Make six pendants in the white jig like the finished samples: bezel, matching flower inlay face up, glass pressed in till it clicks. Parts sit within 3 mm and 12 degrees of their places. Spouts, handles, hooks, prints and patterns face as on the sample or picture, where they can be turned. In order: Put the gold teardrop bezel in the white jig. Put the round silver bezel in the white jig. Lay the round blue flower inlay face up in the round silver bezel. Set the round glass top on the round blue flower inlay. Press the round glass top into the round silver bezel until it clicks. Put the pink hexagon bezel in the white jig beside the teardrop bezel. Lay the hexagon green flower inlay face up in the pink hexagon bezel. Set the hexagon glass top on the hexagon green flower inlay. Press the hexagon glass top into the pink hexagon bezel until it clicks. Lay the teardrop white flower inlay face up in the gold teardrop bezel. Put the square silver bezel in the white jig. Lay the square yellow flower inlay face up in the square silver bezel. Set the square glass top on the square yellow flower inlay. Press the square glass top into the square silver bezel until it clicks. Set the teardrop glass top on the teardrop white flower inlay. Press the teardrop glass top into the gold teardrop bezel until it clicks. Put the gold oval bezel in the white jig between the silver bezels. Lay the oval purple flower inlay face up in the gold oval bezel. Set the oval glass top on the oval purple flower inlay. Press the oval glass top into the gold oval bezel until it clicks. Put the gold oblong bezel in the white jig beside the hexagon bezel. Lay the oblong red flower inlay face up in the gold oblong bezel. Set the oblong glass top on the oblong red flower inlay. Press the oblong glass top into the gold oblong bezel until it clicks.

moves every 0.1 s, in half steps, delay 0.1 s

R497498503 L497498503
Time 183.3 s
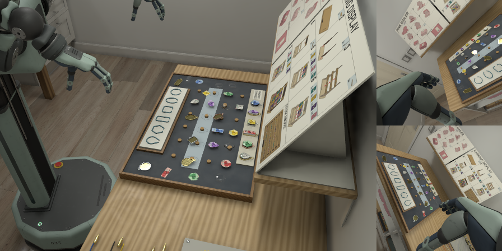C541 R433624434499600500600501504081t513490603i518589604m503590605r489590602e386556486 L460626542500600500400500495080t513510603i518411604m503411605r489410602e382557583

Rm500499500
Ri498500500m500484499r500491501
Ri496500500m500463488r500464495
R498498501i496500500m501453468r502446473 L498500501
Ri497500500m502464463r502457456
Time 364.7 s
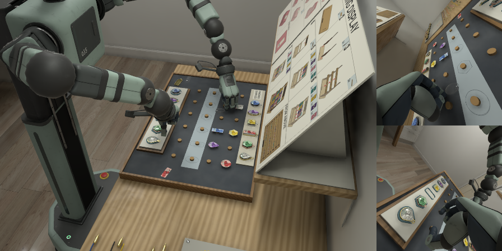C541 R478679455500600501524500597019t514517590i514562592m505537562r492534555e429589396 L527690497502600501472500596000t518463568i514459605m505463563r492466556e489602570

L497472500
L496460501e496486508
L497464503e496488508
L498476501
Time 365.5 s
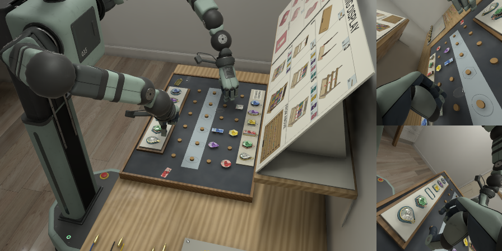C541 R478679455500600501524500597019t514517590i514562592m505537562r492534555e429589396 L527683497501600500472500596000t518463568i515460604m505463563r492466556e488598572

R509500514499498498500 L498492517
R524502527499496498500t500502500i500498500 L498486535
R550506549497494500500i500497499 L498484571
R572508570498490501500t500501500i500499500 L498488599
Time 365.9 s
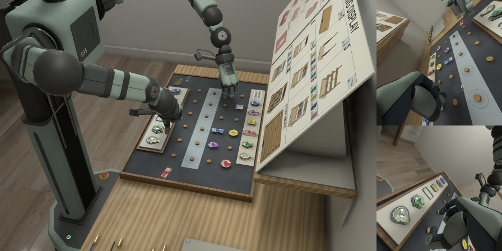C541 R484680459500600500522500598017t514518590i514560592m505537562r492534555e436590401 L527681504502600501472500596000t518463568i515460604m505463563r492466556e486596578

R585510586497488500500t500502499i500498499e588526583 L499490617
R589510590497488500500t500501500i500501500 L497492621
R589510588499488498500 L496492619
R588510586499488498500i500501500 L495492617e457506571
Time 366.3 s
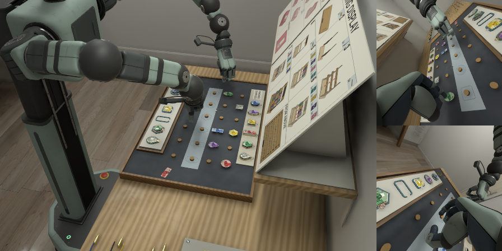C541 R502682477499600498513502599016t514520590i514560591m505537562r492534555e453595419 L527679529502600500472500596000t518463568i515460604m505463563r492466556e478594595

R587514582499488498500t500499500 L495494615501498502500
R580516577497488500500 L496494609
R561516556499492498500 L497494582
R539514535500496497500 L497494551
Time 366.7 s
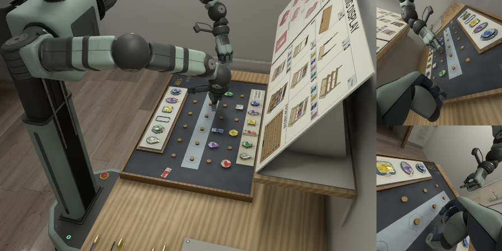C541 R519686493499600496505504600017t514519590i514560591m505537562r492534555e462605442 L526678551501600500472501596000t518463568i515460604m505463563r492466556e469596607

R517510512500498497500 L496496521
R503506500
hold
hold
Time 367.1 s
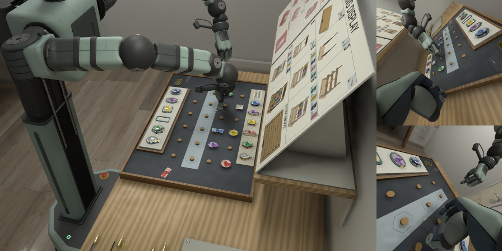C541 R521687495500600497504503600017t514519590i514560591m505537562r492534555e463608446 L526678553501600500472500596000t518463568i515460604m505463563r492466556e468596608

hold
hold
R497498497
L497498497
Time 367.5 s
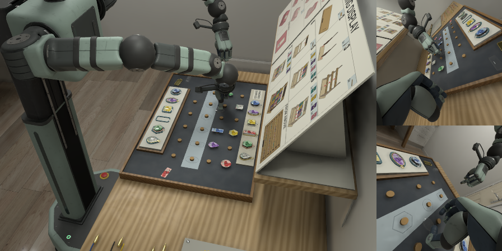C541 R521687495500600496504504600017t514519590i514560591m505537562r492534555e463608446 L526678554501600500472500596000t518463568i515460604m505463563r492466556e468596608

hold
L497498497
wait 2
R496514498500502500500
R495530497500504500500
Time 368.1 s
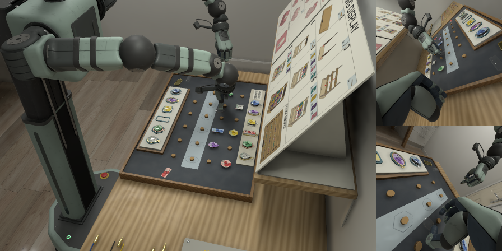C541 R522688495500600496504504600017t514519590i514560591m505537562r492534555e463608446 L526678553501600500472500596000t518463568i515460604m505463563r492466556e468596608

R495534497500504500500
R496526498500504500500
R496518498
R496510498
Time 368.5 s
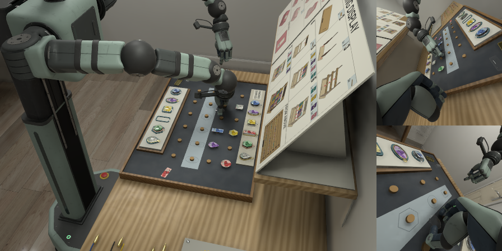C541 R521694494499600496507504600017t514519590i514560591m505537562r492534555e463612447 L526678553501600500472500596000t518463568i515460604m505463563r492466556e468596608

R497504500
hold
Ri500500501
Rt500502500i500499501
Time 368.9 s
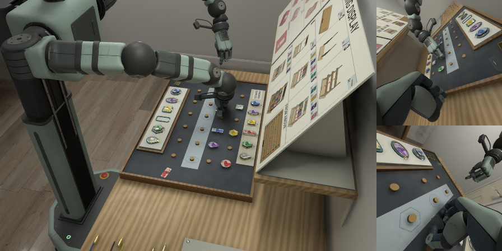C541 R521695494500600496507504600017t514519590i514559591m505537562r492534555e463613447 L526678553501600500472500596000t518463568i515460604m505463563r492466556e468596608

Rt500505500i500496501
Ri500496501
Ri500495500
Rt501502500i501495500
Rt501502500i501495500
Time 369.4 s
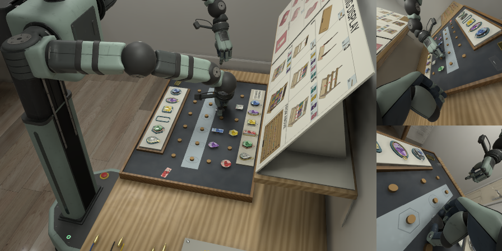C541 R521695495500600496507504600010t514523590i514556591m505537562r492534555e463613447 L526678553501600500472500596000t518463568i515460604m505463563r492466556e468596608

Rt500497500i500499500
Rt500500499i500498499r500500499
Rt500502499i500497499m500500497r500500497
hold
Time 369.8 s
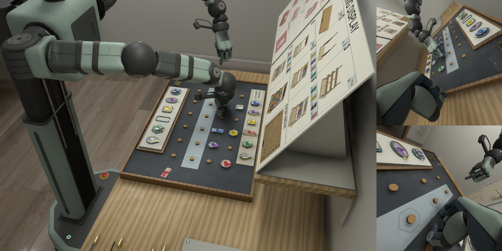C541 R521695495500600496507504600010t514523590i515554591m505537561r492534554e463613447 L526678553501600500472500596000t518463568i515460604m505463563r492466556e468596608

Rt500503499i500496499
Rm500500497r500500498
Ri501495499r500500498
Rm500500497r500500498
R496500495t500503499m500500497r500500498
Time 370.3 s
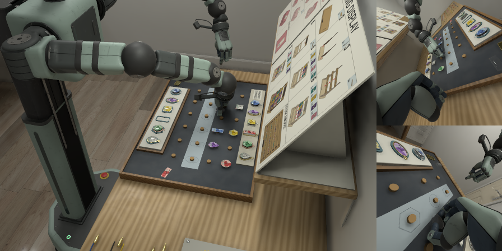C541 R521695495500600496507504600009t514524590i515554591m505537557r492534551e463613447 L526678553501600500472500596000t518463568i515460604m505463563r492466556e468596608

R496498495r500501498
hold
R496496498
Rm500501499r500501499
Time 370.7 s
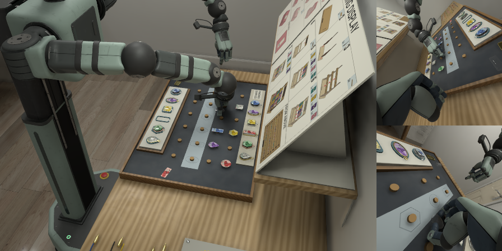C541 R521695494499600496507504600009t514524590i515554592m505537555r492535549e463613447 L526678553501600500472500596000t518463568i515460604m505463563r492466556e468596608

hold
R497496500
R497492500
R496480498
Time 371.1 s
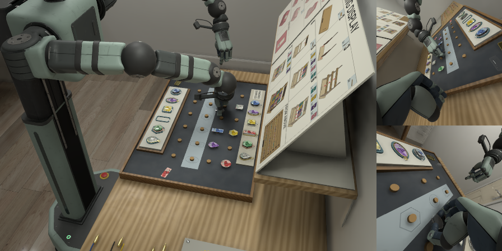C541 R521694494499600496507504600009t514524590i515554592m505538554r492535548e463612447 L526678553501600500472500596000t518463568i515460604m505463563r492466556e468596608

R493466498
R481460502500502500500
R465462508500504500500
R433470518500508500500e488460453
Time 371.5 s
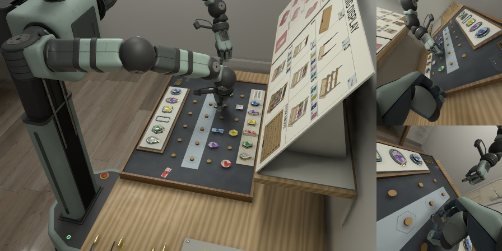C541 R519688495499600496508504600009t514524590i515554592m505538554r492535548e462605443 L526678553501600500472500596000t518463568i515460604m505463563r492466556e468596608

R404480524500512500500
R385490529500512500500
R381496532500514500500
R381502534500514500500
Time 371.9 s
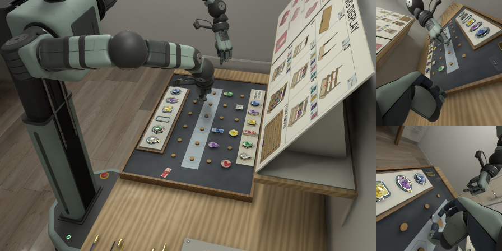C541 R500685500500600496516504599009t514524590i515554592m505538554r492535548e459597432 L526678553501600500472500596000t518463568i515460604m505463563r492466556e468596608

R389506531501512502500
R418510523501508502500e499508493 L499498498
R447512514501506502500
R474510506
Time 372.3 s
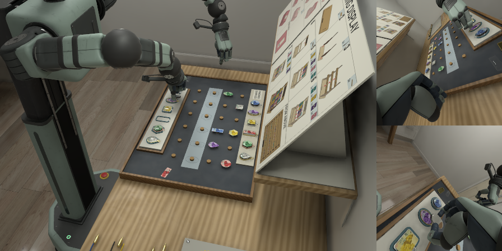C541 R481686507499600496524504597009t514524590i515554592m505538554r492535548e458597430 L526678553501600500472500596000t518463568i515460604m505463563r492466556e468596607

R490506500
hold
hold
hold
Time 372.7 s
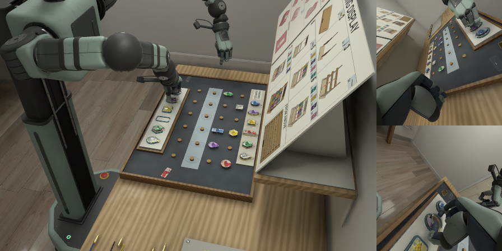C541 R479688507499600496524504597009t514524590i515554592m505538554r492535548e458598430 L526678553501600500472500596000t518463568i515460604m505463563r492466556e468596607

hold
R497500497499500498500
R496500495
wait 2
R499498498
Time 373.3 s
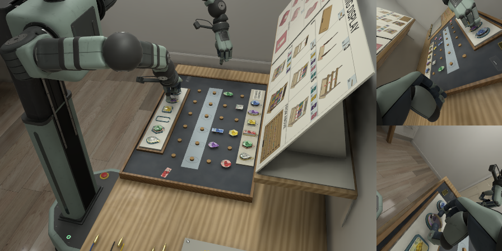C541 R479688506499600496524504597009t514524590i515554592m505538554r492535548e458597430 L526678553501600500472500596000t518463568i515460604m505463563r492466556e468596607

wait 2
R499504498502498499500
R500510500500496497500
R500510500
R500506500500498500500
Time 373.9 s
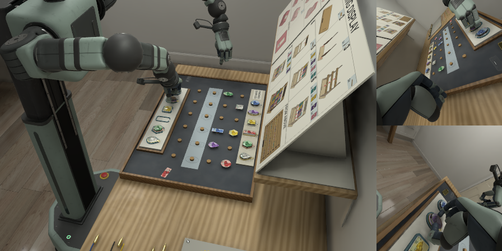C541 R479689507500600496523504597009t514524590i515554592m505538554r492535548e458598430 L526678553501600500472500596000t518463568i515460604m505463563r492466556e468596607

hold
hold
hold
Rt500502500i500497499
Rt500500499i500499500
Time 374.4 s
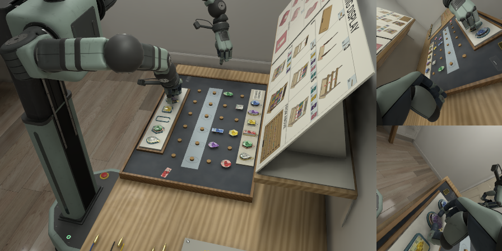C541 R480690507500600496522504597009t514524590i515554592m505538554r492535548e458599430 L526678553501600500472500596000t518463568i515460604m505463563r492466556e468596607

Rt500499500i500501500
hold
Rt500498500i500502500
Rt500497500i500504500m500499503r500499502
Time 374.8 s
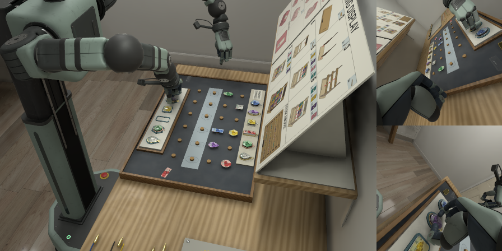C541 R480690507500600496522504597011t514523590i515554592m505538554r492535548e458599430 L526678553501600500472500596000t518463568i515460604m505463563r492466556e468596607

Rt500498500i499503500m500499505r500499504
Rm500499506r500499505
Rm500500505r500499505
Rm500500504
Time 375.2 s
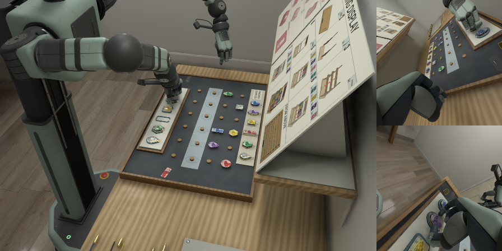C541 R480690507500600496522504597014t514520590i514557592m505537559r492534553e458599430 L526678553501600500472500596000t518463568i515460604m505463563r492466556e468596607

hold
hold
R496490498
R496484498t500502500i500498500
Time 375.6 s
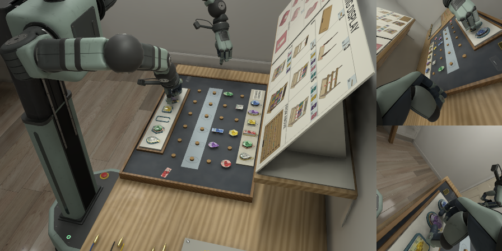C541 R479689507500600496522504597014t514520590i514558592m505537562r492534555e458598430 L526678553501600500472500596000t518463568i515460604m505463563r492466556e468596607

R497484497504500499500t501505500i501495500
R497490497507500499500i501495500
Rt500504500i501495500
Ri501495500
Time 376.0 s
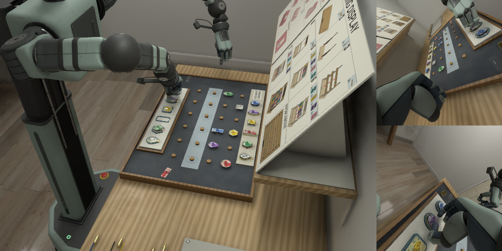C541 R479687506500600499522501597007t515525591i515553592m505537562r492534555e457598428 L526678553501600500472500596000t518463568i515460604m505463563r492466556e468596608

R497504500i500495500
R497510500t500502500
R499514498t500503500
R499514498t500503500
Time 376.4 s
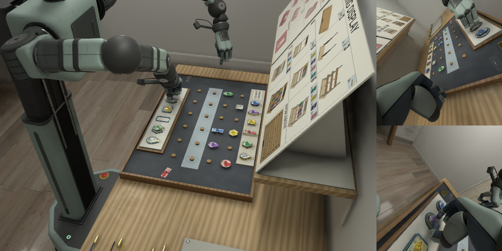C541 R479689507500600499522501597002t515527591i515548592m505537562r492534555e458599428 L526678553501600500472500596000t518463568i515460604m505463563r492466556e468596608

R499514498t500504500
R497518497500500500500t501503499i501496499
R497526497t501510495i502489494m500500498r500501498
R498532494t503515491i504484489m500500497r500500497
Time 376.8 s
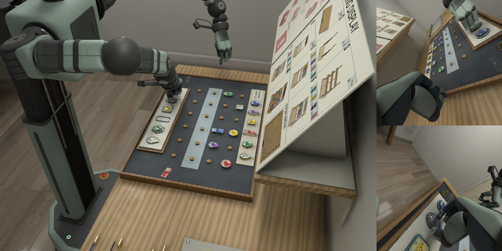C541 R480690507501600500522500597000t515533587i517543588m505537562r492534555e458600429 L526678553501600500472500596000t518463568i515460604m505463563r492466556e468596607

R497530493i502488493
Rt502513496i502489495m500500497r500500498
Rt502513496r500500498
Rm500500497r500500498
R497526493t502512496i502490496r500500498
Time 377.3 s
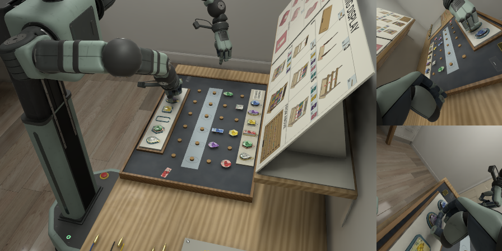C541 R480690507501600501522499598000t515533586i517542587m505537557r492534551e458601429 L526678553501600500472500596000t518463568i515460604m505463563r492466556e468596607

R497516493t502511496m500500497r500500498
R495502494t502511497i502491497
R495482494t502507499i501495499m500500501r499500500
R495462494t500498502i499504502m500501503r500500504
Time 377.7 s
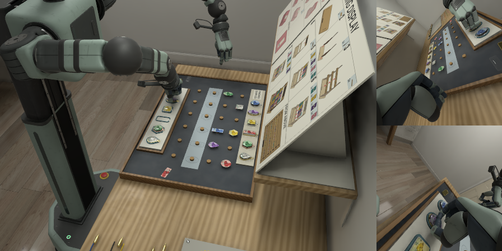C541 R480689507500600499522501598000t514534588i516542589m505537555r492534549e458599429 L527678553500600500472500596000t518463568i515460604m505463563r492466556e468596607

R497456497t500492502i498511502m500500504r500499505e491478489
R496468498t500491502i498511502m500500505r500500505e495490494
R496486498i499508502m500501503r500500503e497494497
R497494500t500497501m500500502
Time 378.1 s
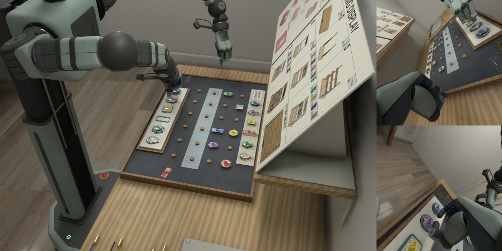C541 R479683506500600499522500597006t515526590i515553591m505537560r492533555e456595427 L526678553501600500472500596000t518463568i515460604m505463563r492466556e468596608

Rm500500502
Rm500499502
Li500501500
Lt500500507i499494502
Lt498507524i498478504
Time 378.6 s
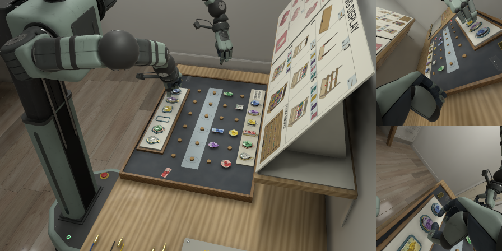C541 R479683507500600499522501597008t514525591i515554592m505537562r492533555e456595427 L526678553501600500472500596000t518463568i514460605m505463563r492466556e468596608

Lt496527535i498462501
Lt496543528i499459497
Lt497539513
Lt499525501
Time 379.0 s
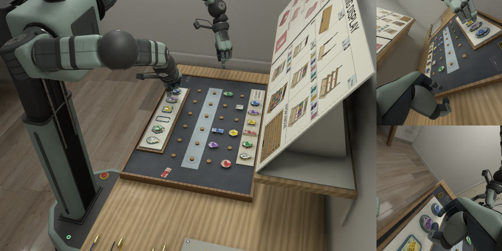C541 R479683507500600499522501597008t514525591i515554592m505536563r492533555e456595427 L526678553501600500472500596037t513493605i512423607m505463563r492466556e468596608

Lt499511498
Lt500505499
R497498497 L496498498i500495499
R497494484 L487500493500492500500
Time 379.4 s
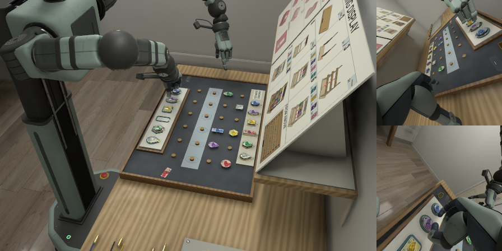C541 R479683507500600499522501597008t514525591i515554592m505536563r492533555e456595427 L526678553501600500472500596058t513510603i512415605m505463563r492466556e468596608

R495488465 L474502487501482502500t500494501i500502500
R490486431 L451506475504464502500t500491500i500507500
R487490398 L429508463507448502500t500489496i500510496
R483494377e439496405 L415510455507436502500t500489490i500510491
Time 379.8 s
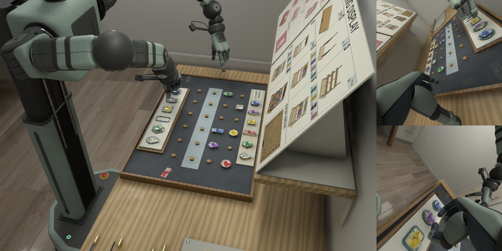C541 R479681497500600499522501597008t514525591i515554592m505536563r492533555e450592417 L520680550499600502455498589050t513504604i512418605m505463563r492466556e463597612

R482496370 L414512454505432503500t500490488i500510488
R485498370 L415514455504432505500t500490490i500509490e525488474
R488498374 L420514459504436505500t500489495i501509495e550476444
R486498372 L441510468503450503500t501489498i502510499
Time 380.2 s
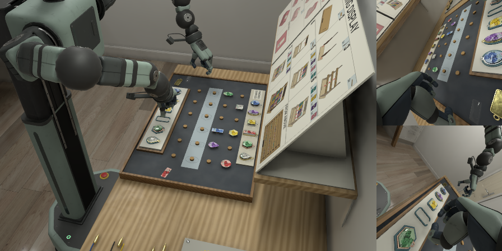C541 R475680471500600500522500597008t514525591i515554592m505536563r492533555e435592399 L502682541495600505419493558030t513490592i513432592m505463563r492466556e467594608

R485496370 L461506477501468502500t501495499i501505500
R484496372 L478502489500484503500i500505500
R483496375 Li500503500
R484496379e436508469 L497498503500498500500t500499500
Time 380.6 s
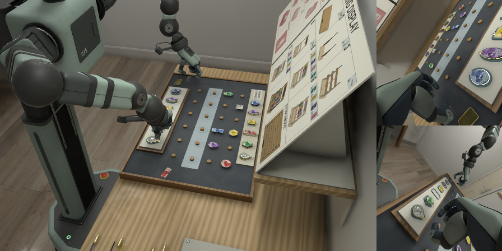C541 R472680444500600501522499597008t514525591i515554592m505536563r492533555e418591389 L495684537492600504409491541019t514483590i514440592m505463563r492466556e473591600

R487496385 L500500503t500498500
R490498411 Lt500499500i500502500
R493500441 Lt500494498i501507497m500500498r500500498
R496498473 Lt500498500i500500499m500500499r500499500
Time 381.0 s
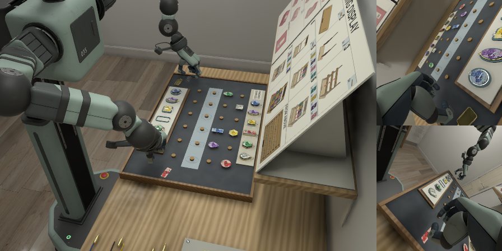C541 R470679423500600501522499597008t514525591i515554592m505536563r492533555e410593385 L495684537493600505409491540016t514481590i514442592m505463563r492466556e473590599

Li500498500r500500501
R498498501 Lm500500501r500500501
hold
hold
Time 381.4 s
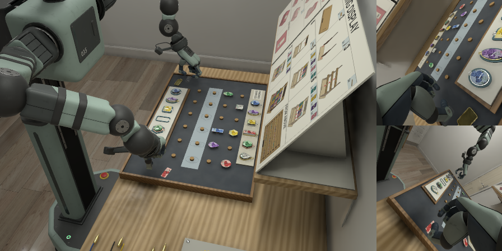C541 R469679420500600500522500597008t514525591i515554592m505536563r492533555e410592385 L495684537493600504409491540014t514479590i514442591m505463562r492466556e473590599

hold
hold
R498498504
L498500504
R498498504
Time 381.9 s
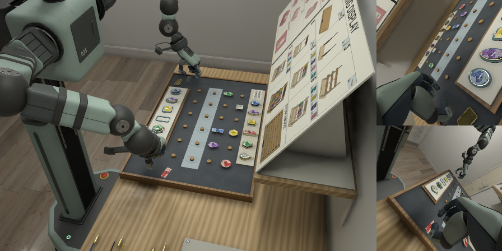C541 R470679421500600500522500597008t514525591i515554592m505536563r492533555e410592386 L495684537492600505409491540014t514479590i514442591m505463562r492466556e473591600

hold
hold
hold
B497500500
B487500502
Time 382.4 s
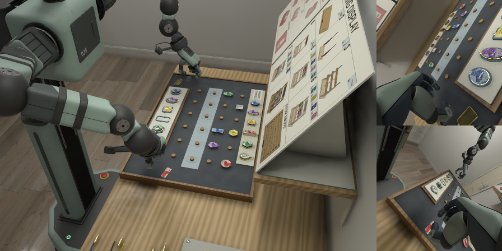C541 R469679421500600500522500597008t514525591i515554592m505536563r492533555e410592386 L495684537492600504409491540014t514479590i514442591m505463562r492466556e473591600

B475500504
B470500505
B478501503
hold
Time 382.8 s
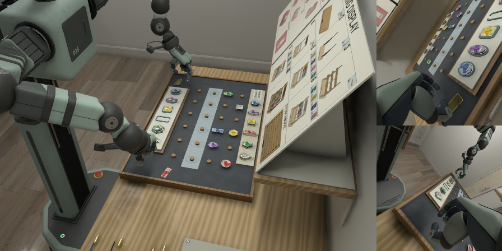C541 R459678425501600500521500598008t514525591i515554592m505536563r492533555e401592388 L483683541493600504408492539014t514479590i514442591m505463562r492466556e462591604

hold
hold
hold
hold
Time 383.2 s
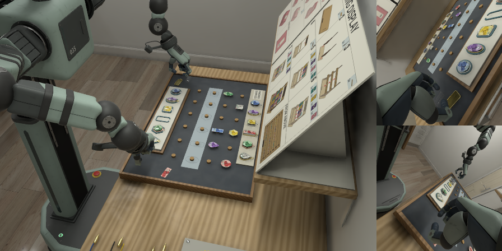C541 R462680424499600500521500598008t514525591i515554592m505536563r492533555e402592389 L487684541492600505409491539014t514479590i514442591m505463562r492466556e462591603

hold
hold
hold
L504502499
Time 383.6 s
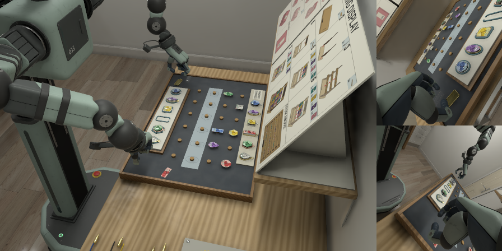C541 R460679425500600500521500598008t514525591i515554592m505536563r492533555e401592389 L485684541493600504409492539014t514479590i514442591m505463562r492466556e462591604

hold
L497502502
L494518502
L494538502
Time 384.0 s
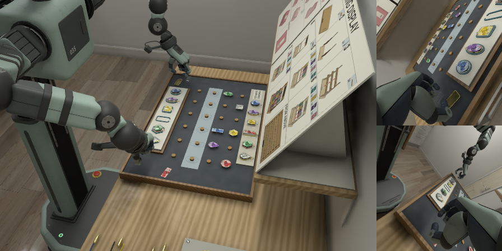C541 R461679425500600500521500598008t514525591i515554592m505536563r492533555e401592389 L485685541492600504409491540014t514479590i514442591m505463562r492466556e462592603

L498546501
L500540503
L498528501
L497516500
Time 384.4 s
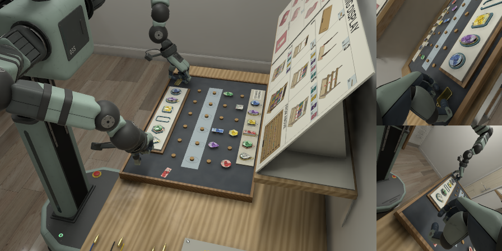C541 R461679425500600500521500598008t514525591i515554592m505536563r492533555e401592389 L485694541492600505409491540014t514479590i514442591m505463562r492466556e465597602

hold
Li500500501
hold
Lt500498500
Lt500495500i500504501
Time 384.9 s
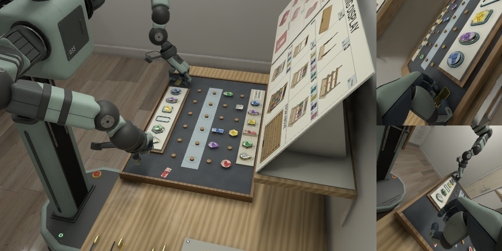C541 R461679425500600500521500598008t514525591i515554592m505536563r492533555e401592389 L485694541493600504408492539013t514479590i514442591m505463562r492466556e465598602

hold
Li500504501
Lt501498500i501504500
Li501505500
